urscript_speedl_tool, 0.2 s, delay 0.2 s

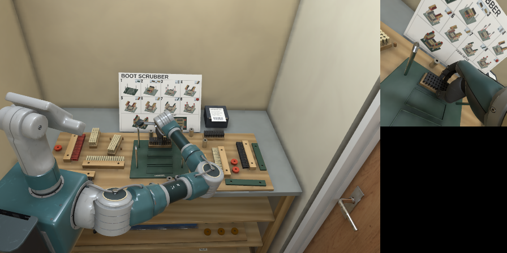R -77 928 1004, -1 100 0, -8 0 100, 30, tips 15 23 125, 24 69 126, 6 69 126, -10 43 56, -22 42 51. Base. Camera 996, 5 64 77, 100 -7 0

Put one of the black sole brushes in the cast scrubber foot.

speedl(in_tool([0.000, 0.000, 0.000, 0.00, 0.00, 0.00]), a=5)
rq_move(154)
set_thumb([0.000, 0.000, 0.000])
set_index([0.000, 0.006, 0.000])
set_middle([0.000, 0.000, 0.000])
set_ring([-0.002, -0.004, 0.010])
set_little([0.000, 0.000, 0.000])
set_base([0.000, 0.000, 0.00])
